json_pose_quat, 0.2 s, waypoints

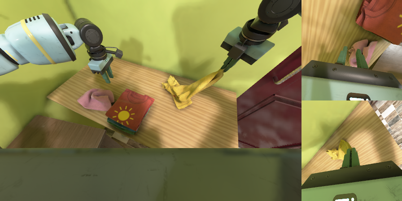R 508 -294 230, 18 -9 -98, -80 -59 -9, 3. L 561 212 122, 0 0 -100, -98 20 0, 28. Base. Head 0 56. Camera 178 0 485, 56 0 -83, 0 -100 0
{"right": {"position": [0.508, -0.294, 0.230], "rotation": [0.001, -0.886, 0.451, -0.103], "gripper": 0.003}, "left": {"position": [0.561, 0.212, 0.122], "rotation": [0.000, 0.633, -0.774, -0.002], "gripper": 0.028}, "base": [0.000, 0.000, 0.000], "head": [0.001, 0.976]}

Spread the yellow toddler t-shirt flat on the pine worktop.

{"right": {"position": [0.507, -0.294, 0.241], "rotation": [0.002, -0.886, 0.451, -0.104], "gripper": 0.000}, "left": {"position": [0.561, 0.212, 0.132], "rotation": [-0.001, 0.633, -0.774, -0.001]}}
